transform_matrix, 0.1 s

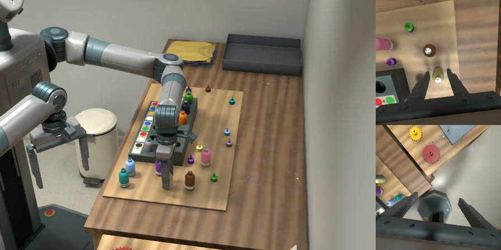R 440 -266 248, 0 0 -100, -54 -84 0, 128. L 622 40 50, 0 0 -100, 25 -97 0, 54. Base. Camera 1209 -1159 1211, -32 75 -57, 92 40 0
right matrix: 0.844 -0.537 0.000 0.440 -0.537 -0.844 0.001 -0.266 0.000 -0.001 -1.000 0.248; gripper: 0.128
left matrix: 0.970 0.245 -0.003 0.622 0.245 -0.970 0.002 0.040 -0.002 -0.002 -1.000 0.050; gripper: 0.054
base: 0.000 0.000 0.000

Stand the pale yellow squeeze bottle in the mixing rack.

right matrix: 0.844 -0.537 0.000 0.440 -0.537 -0.844 0.000 -0.267 0.000 0.000 -1.000 0.248
left matrix: 0.969 0.245 0.001 0.622 0.245 -0.969 0.004 0.040 0.002 -0.003 -1.000 0.049
